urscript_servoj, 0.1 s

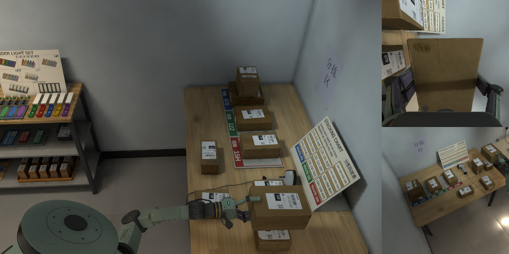R joints -46 57 67 130 141 43 62, 750 -255 273, 66 -75 -1, 1 -1 100, 108. Torso joints 586. Base. Camera -2 -504 1438, 57 45 -69, 61 -79 -1
servoj([-0.7974, 0.9908, 1.1715, 2.2671, 2.4588, 0.7587, 1.0831])
rq_move(25)
set_torso([0.586])
set_base([0.000, 0.000, 0.0000])

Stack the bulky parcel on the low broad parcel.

servoj([-0.7505, 1.1020, 1.0810, 2.2489, 2.4151, 0.7886, 1.0089])
rq_move(38)
